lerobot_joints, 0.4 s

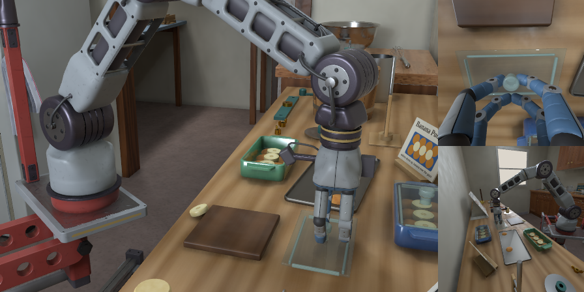R joints 74 36 82 0 61 -108, 491 -611 27, 0 -1 -100, 83 56 0, 15, tips 18 -15 145, 18 15 146, -18 6 143, -18 -5 143. Torso joints 226. Base. Camera -67 -1044 422, 57 75 -34, 79 -61 -1
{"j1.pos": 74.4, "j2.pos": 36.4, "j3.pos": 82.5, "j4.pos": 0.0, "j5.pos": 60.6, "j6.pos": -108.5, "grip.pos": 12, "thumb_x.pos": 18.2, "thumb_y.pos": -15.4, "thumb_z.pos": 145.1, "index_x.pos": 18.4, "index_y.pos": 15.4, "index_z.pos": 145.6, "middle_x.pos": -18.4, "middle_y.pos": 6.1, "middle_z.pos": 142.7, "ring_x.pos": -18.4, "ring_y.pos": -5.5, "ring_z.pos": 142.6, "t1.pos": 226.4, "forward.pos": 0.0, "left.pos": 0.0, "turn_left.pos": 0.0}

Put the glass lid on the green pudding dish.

{"j1.pos": 74.3, "j2.pos": 35.4, "j3.pos": 81.1, "j4.pos": 0.0, "j5.pos": 63.1, "j6.pos": -108.5, "grip.pos": 0, "thumb_x.pos": 18.2, "thumb_y.pos": -3.6, "thumb_z.pos": 140.4, "index_x.pos": 18.4, "index_y.pos": -1.4, "index_z.pos": 138.7, "middle_x.pos": -18.4, "middle_y.pos": -2.1, "middle_z.pos": 138.6, "ring_x.pos": -18.4, "ring_y.pos": 3.6, "ring_z.pos": 137.9, "t1.pos": 226.4, "forward.pos": -0.2, "left.pos": -0.2, "turn_left.pos": 0.0}
